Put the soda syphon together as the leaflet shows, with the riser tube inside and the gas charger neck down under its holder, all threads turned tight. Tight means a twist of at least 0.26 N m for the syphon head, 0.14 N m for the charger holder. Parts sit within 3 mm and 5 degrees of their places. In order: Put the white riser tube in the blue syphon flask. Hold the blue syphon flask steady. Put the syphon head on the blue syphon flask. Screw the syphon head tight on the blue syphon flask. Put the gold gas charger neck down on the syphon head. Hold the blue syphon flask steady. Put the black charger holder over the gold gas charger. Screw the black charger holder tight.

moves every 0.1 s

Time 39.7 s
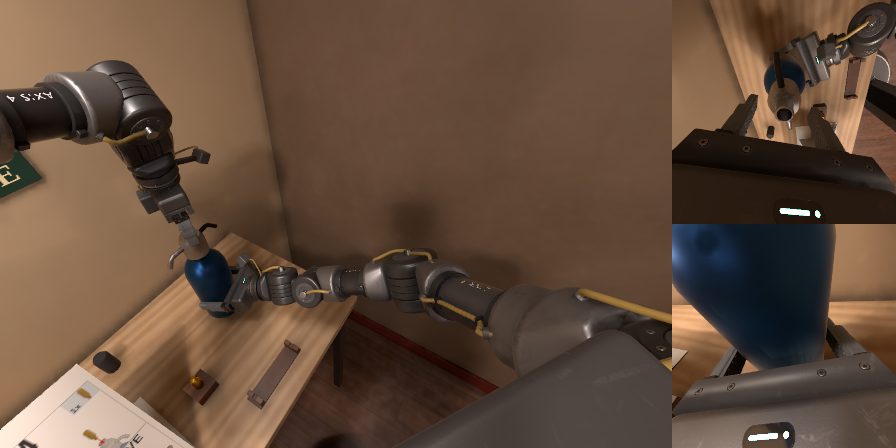C546 R418668354407531517518500598096e536615326 L422614354500600501568501427070e410527294

L500499499500442500500
L500500499500440500500
L500500499500440500500e501505502
L501500499500440500500e503500501
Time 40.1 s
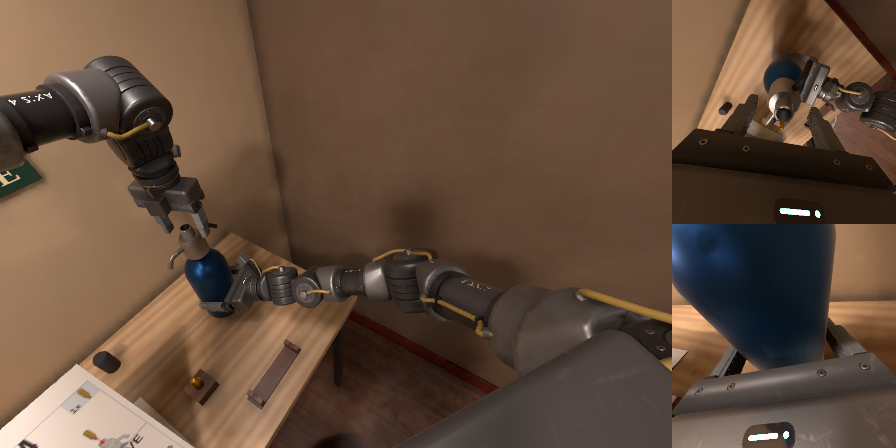C546 R418668354407531517518500598096e536615326 L422614354500600500600500497070e409531294

L501499500500439500500e503499501
L501500499500440500500e501502501
L500500499500440500500e502500501
L500500499500440500500e501499500
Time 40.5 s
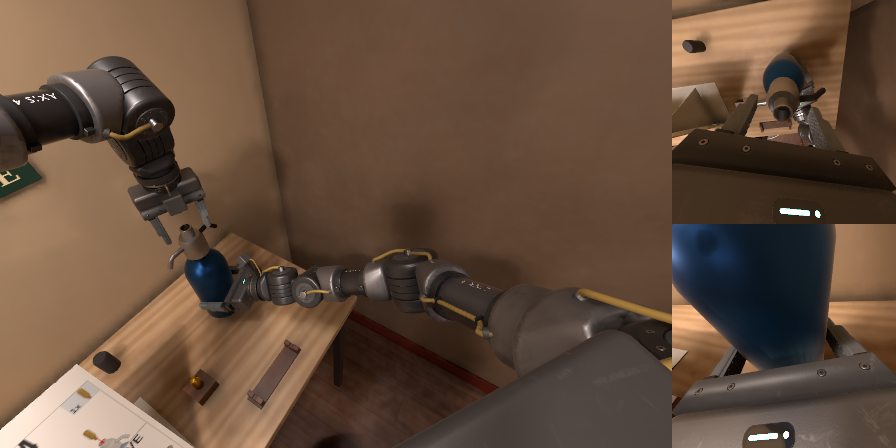C546 R418668354407531517518500598096e536615326 L422614354499600500579501562070e409531295

L500499500500439500500e501500500
L500500499500439500500e500501500
L500500499500440500500e500500500
L500499499500440500500e500499500
